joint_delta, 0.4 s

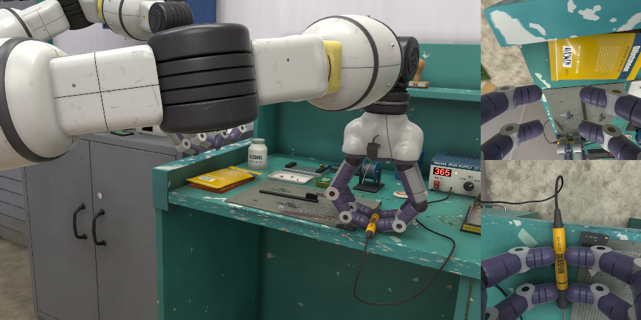R joints 104 37 -100 61 -81 92 76, 898 -474 -1, 0 0 -100, -61 79 0, 9, tips 29 -18 210, 29 17 210, -29 19 209, -29 -16 210. L joints 120 15 -104 95 -68 55 99, 693 -131 111, 18 -41 -89, 92 39 1, 52, tips 29 39 216, 29 -39 217, -29 -40 217, -29 40 217. Torso joints 368. Camera 240 -1140 354, 45 86 -24, 89 -46 2

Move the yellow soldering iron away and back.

R500499500499500501499515t500491500i500509501m500509501r500490500 L498497503491510511491502t500501502i500500500m500500500r500500500
